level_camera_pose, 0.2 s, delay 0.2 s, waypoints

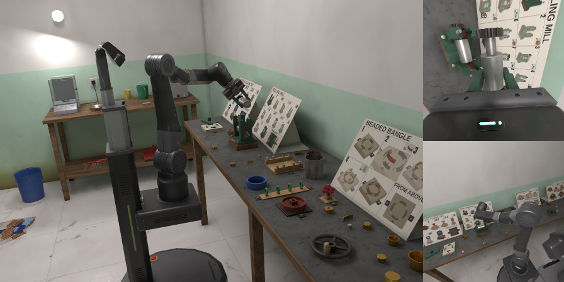R 140 438 1912, 57 80 19, 77 -60 20, 43. Base. Camera 688, -2 32 95, 100 8 0
R535609728557580519577440520043 B500500500

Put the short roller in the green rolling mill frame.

R532613734557581516578441521033 B500501500
